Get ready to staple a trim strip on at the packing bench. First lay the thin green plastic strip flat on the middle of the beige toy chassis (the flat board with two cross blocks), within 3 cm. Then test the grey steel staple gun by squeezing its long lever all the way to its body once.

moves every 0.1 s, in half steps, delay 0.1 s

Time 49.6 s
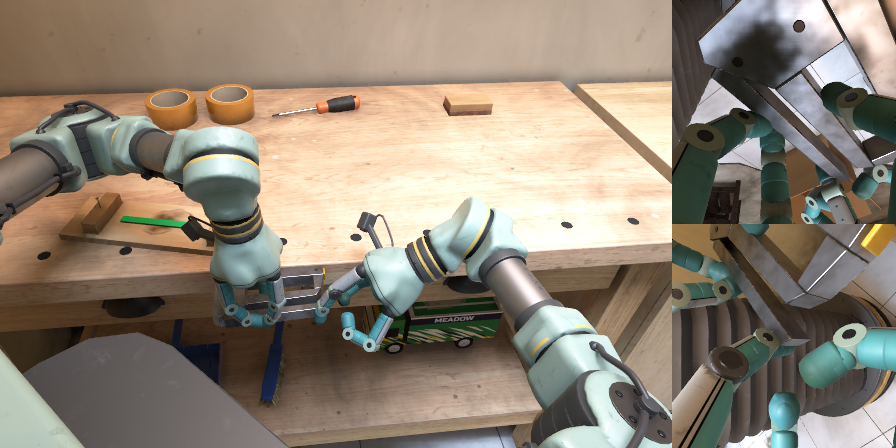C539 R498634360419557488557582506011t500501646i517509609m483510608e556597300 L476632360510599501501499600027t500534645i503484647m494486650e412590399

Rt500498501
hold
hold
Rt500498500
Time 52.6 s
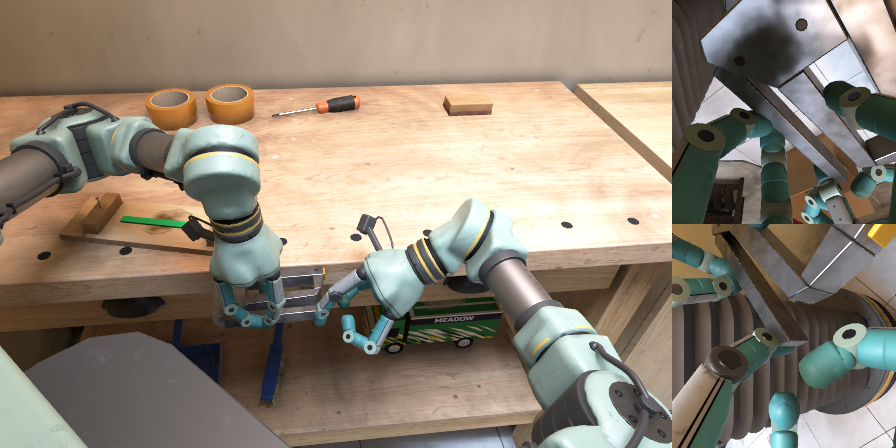C539 R498635359418556487556583505010t500500647i517509609m483510608e557597300 L476632360511599499501501600028t500536645i503485647m494486650e412591399

hold
Rt500498501
L496498522
hold
R494498530 L496498524
R493498531
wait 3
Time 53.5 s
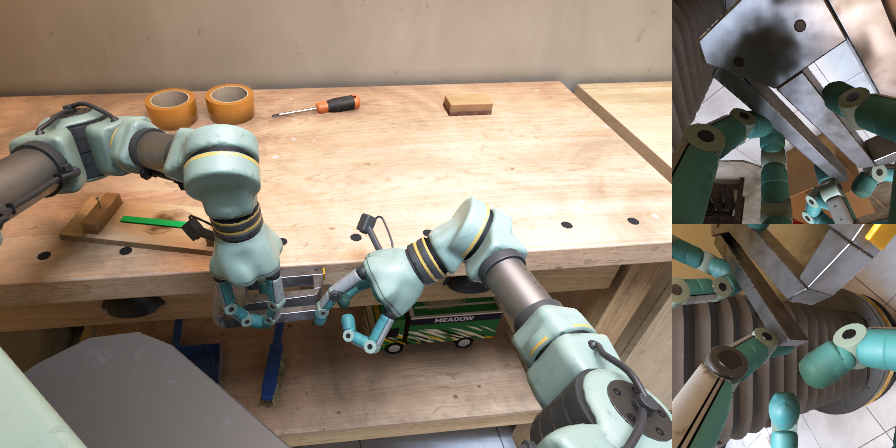C539 R498635359418556487556583506010t500500647i517509609m483510608e556597300 L476632360510599498502501600028t500536645i503485647m494486650e411591399

R493500531 L495500526
R494500534t500498501
hold
R493498531
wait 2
R493498531 L495498526
R492498533
hold
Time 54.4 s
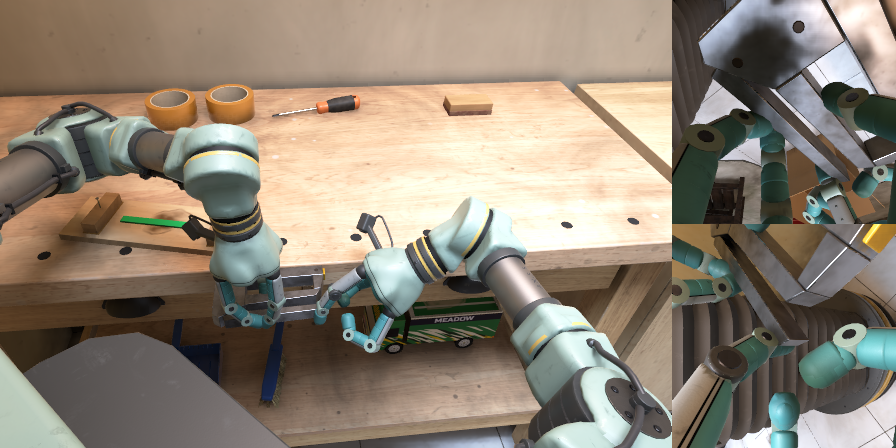C539 R498635360418556486556583506010t500500647i517509609m483510608e556597301 L476632360511599498502501600028t500535644i503485647m494486651e411591399

hold
hold
R494500534 L494498528
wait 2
R492498533t500498501
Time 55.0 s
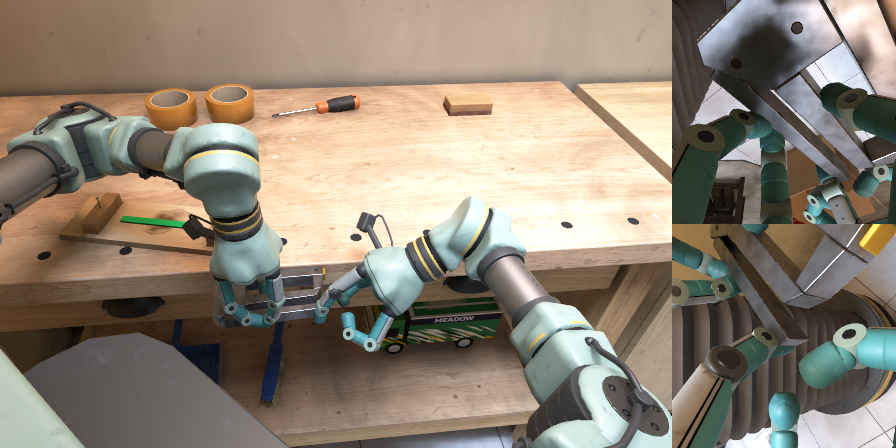C539 R498635360418556486556583506010t500500647i517509609m483510608e555597301 L476632360511599498502502600028t500534644i502484647m494486651e410591399

hold
hold
L494498528
R494498536
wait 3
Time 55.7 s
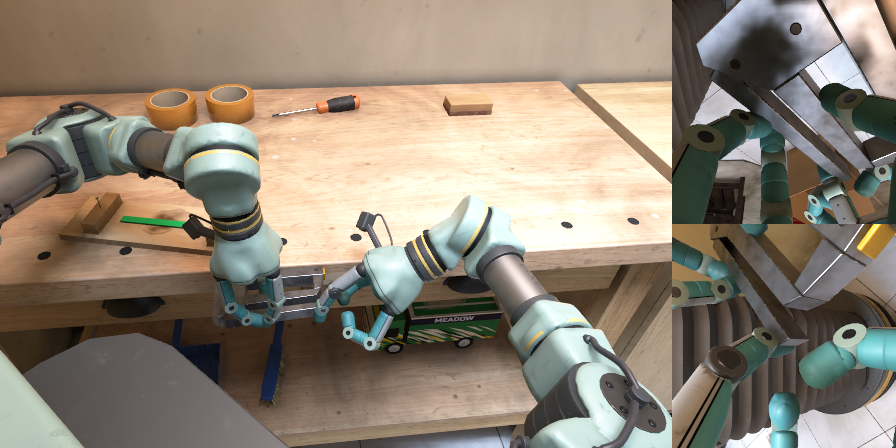C539 R498635360418556486556583506010t500500647i517509609m483510608e555597302 L476632361511599498502502600027t500534644i502484647m494486651e410591399

L494498528
R494498536 L494498530
hold
hold
R497502509498500499500 L497500509498500499500
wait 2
Rt500498501
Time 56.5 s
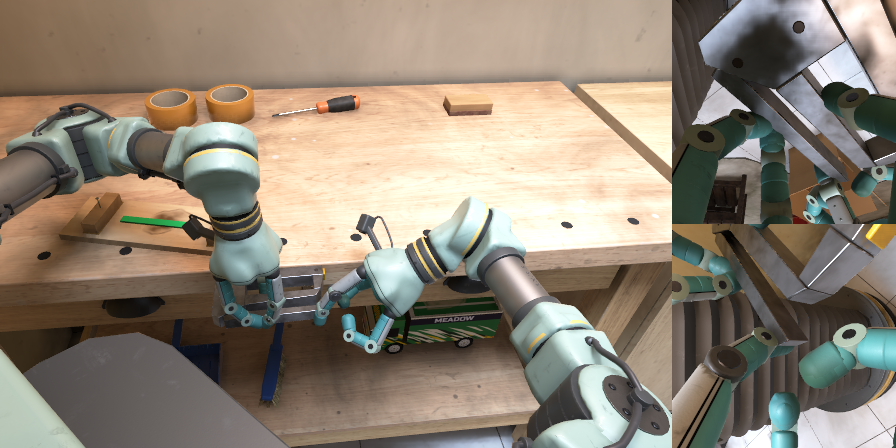C539 R498635359418556484556583505010t500499647i517509609m483510608e556597301 L476632360511599496503503600029t500536644i502484647m494486651e410591399

hold
R494500523
R492500527t500499501 L496500518
R494500530 L494500521
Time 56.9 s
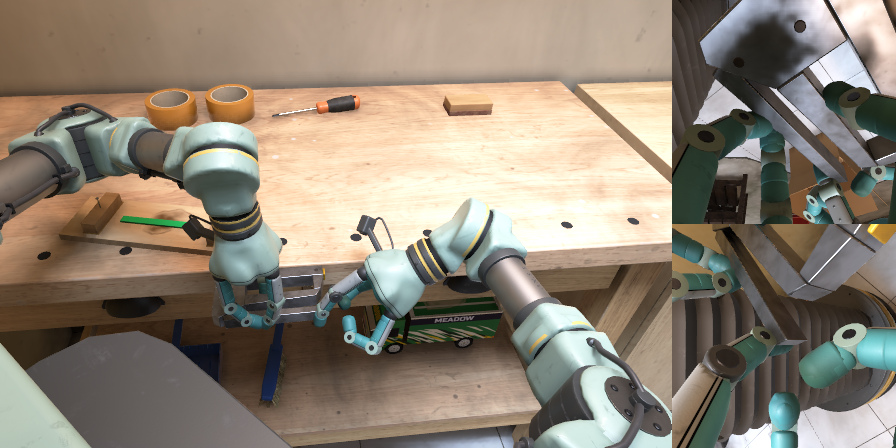C539 R498635359418556484556583505011t500499647i517509609m483510608e556597300 L476632360511599497503503600029t500536644i502484647m494486651e411591399

R493500531 L496500524
R493500531t500500501 L495500526
R492500533t500501500 L494500528
R492500533 L494500528
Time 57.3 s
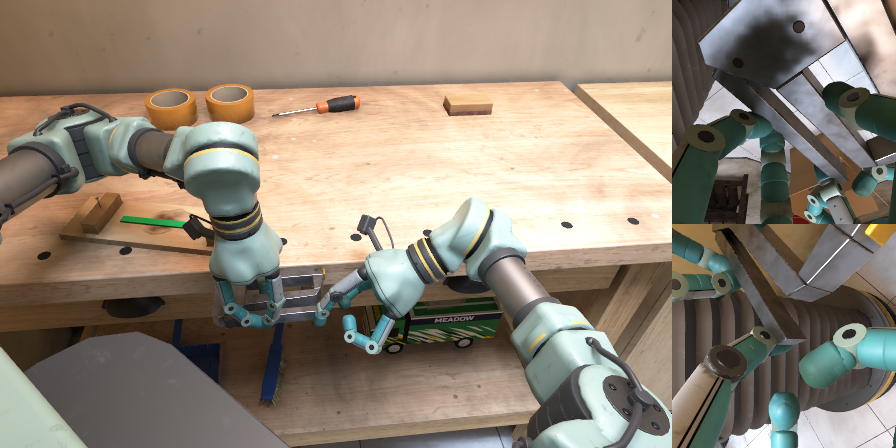C539 R498635359418556485556583505011t500499648i517509609m483510608e556597301 L476632360511599496503503600029t500536644i502484647m494486651e410591399

R492500533 L496500530
L496500530
R494502534 L496500530
L496500530
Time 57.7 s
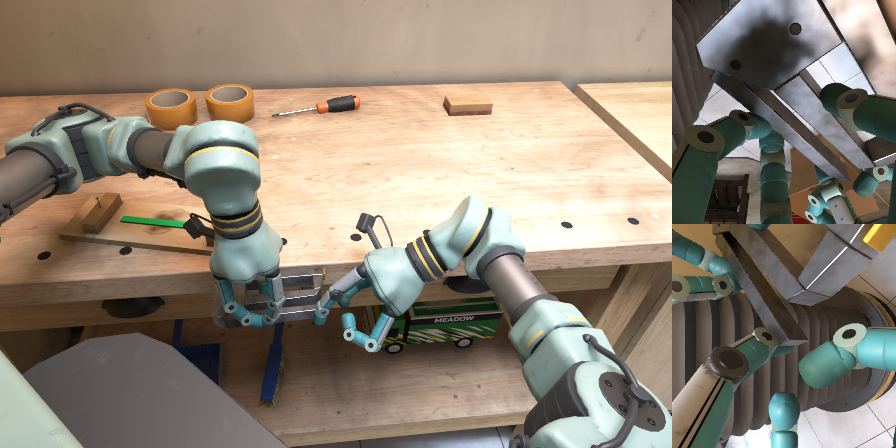C539 R498635360418556484556583505010t500500647i517509609m483510608e555597302 L476632361511599496503504600029t500534644i502483647m494485651e410591399

R494502534t500499500
Rt500500499 L494500530
hold
hold
R494500534 L496500530
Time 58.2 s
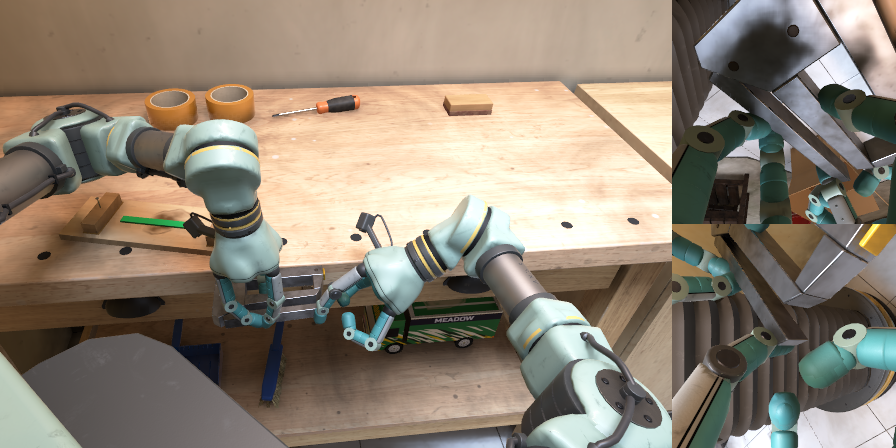C539 R498635360418556484556583505010t500500646i517509609m483510608e555597302 L476632361511599496503504600028t500533644i502483647m494485651e409591399

L495500532
R494500534 Lt500475490i466536459m544537450
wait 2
R494500534 L495500532
R494500536 L494500534
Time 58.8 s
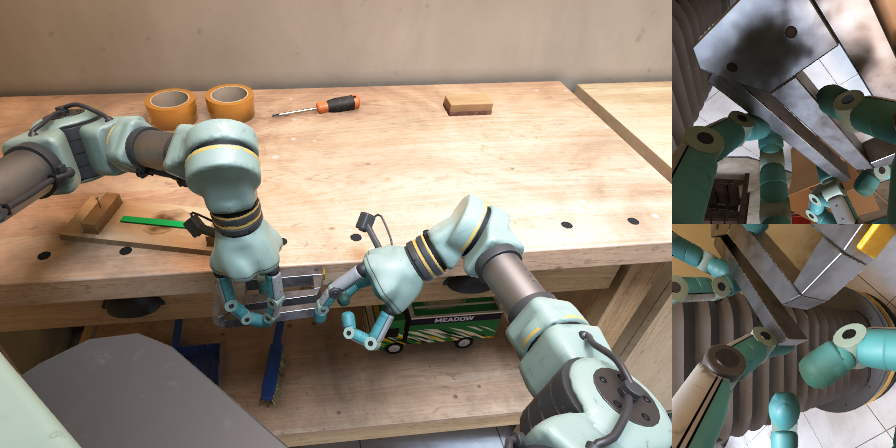C539 R498635360418556484555583505010t500500646i517509609m483510608e554596303 L476632361511599495503504600028t500532644i502482647m493484651e409591399

Rt500501500
R497502508498500499500 L497500509498500499500
Rt500501501
hold
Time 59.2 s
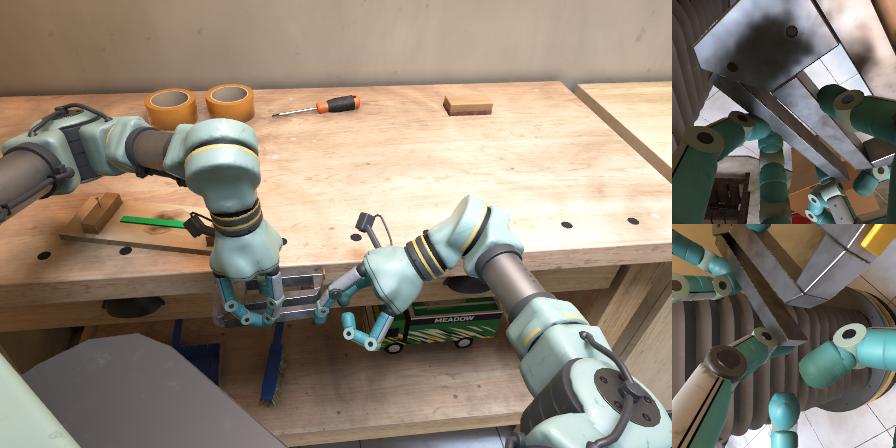C539 R498635359418555483555583505010t500500647i517509609m483510608e555597301 L476632360511599494504505600030t500535644i502483647m494485651e409592398

hold
R496502524
R495502526t500500499 L496500518
R496502530 L496500522
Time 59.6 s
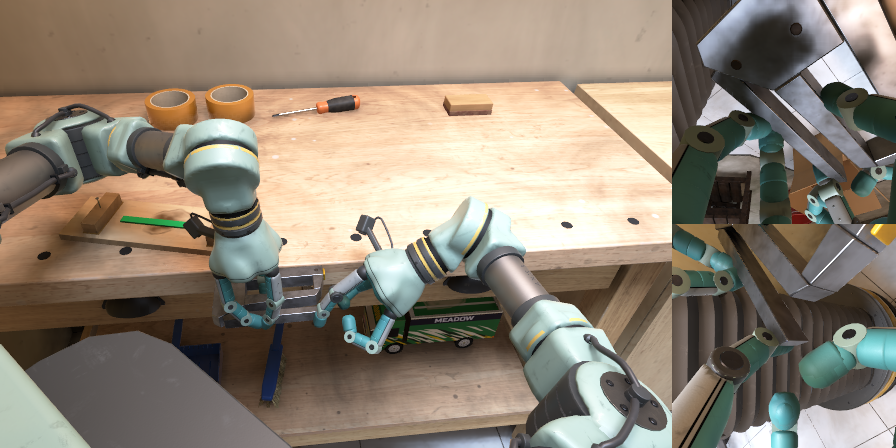C539 R498635359418555483555583505010t500500647i517509609m483510608e556597301 L476632360511599494504505600030t500535645i502483647m494485651e410592399

R494502534t500501499 L495500526
R494502536 L496500528
R494502536 L496500530
R494502536 L495500532
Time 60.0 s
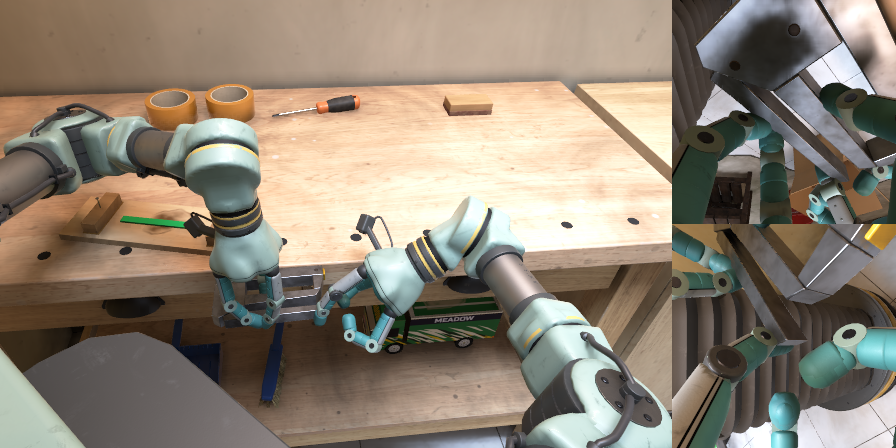C539 R498635359418555483555583505010t500499647i517509609m483510608e555597302 L476632361511599494504505600029t500534644i502483647m493485651e409592399

R495502538 L494500536
R492502546 L493500542
R491502548 L494500547
R492502546t500502499
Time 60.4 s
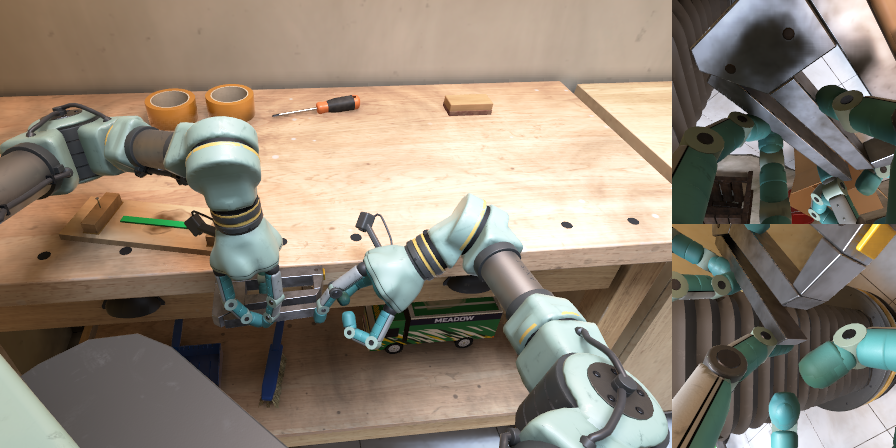C539 R498635361418555483555583505010t500499647i517509609m483510608e553596304 L476632361511599494505506600028t500531644i501482647m493484651e408592398

hold
R496504511498500499500 L496500511498500499500
hold
hold
